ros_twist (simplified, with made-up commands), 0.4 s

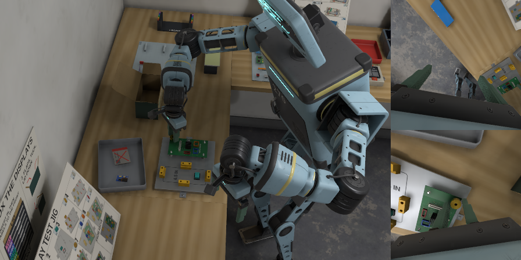R 476 -164 52, 0 0 -100, 15 -99 0, 30. L 512 361 306, 0 0 -100, 17 -98 0, 110. Base. Camera 958 1077 1430, -30 -64 -71, -93 38 5

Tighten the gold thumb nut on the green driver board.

right_twist: {linear: {x: 0.000, y: 0.000, z: 0.000}, angular: {x: 0.02, y: -0.01, z: 2.02}}
right_gripper: {position: 0.030}
left_twist: {linear: {x: 0.000, y: 0.000, z: 0.000}, angular: {x: 0.00, y: 0.00, z: 0.00}}
left_gripper: {position: 0.110}
cmd_vel: {linear: {x: 0.000, y: 0.000}, angular: {z: 0.000}}
